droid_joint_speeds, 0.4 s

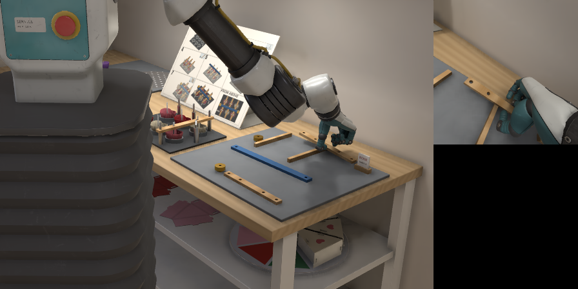R joints 1 42 70 19 -45 52, 404 -605 817, 8 8 -99, 63 -78 -2, 16, tips 17 25 106, 17 69 107, 6 44 74, -10 41 66, -21 39 59. Torso joints 438. Base. Camera -1097 -270 1447, 92 -2 -38, -1 -100 1

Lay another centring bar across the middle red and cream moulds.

[0.02, -0.02, -0.04, -0.01, 0.03, -0.02, 0.85, 0.000, 0.006, 0.000, 0.001, -0.006, 0.000, 0.000, 0.000, 0.000, 0.000, 0.000, 0.000, 0.000, 0.000, 0.000, 0.000, 0.000, 0.000, 0.000]
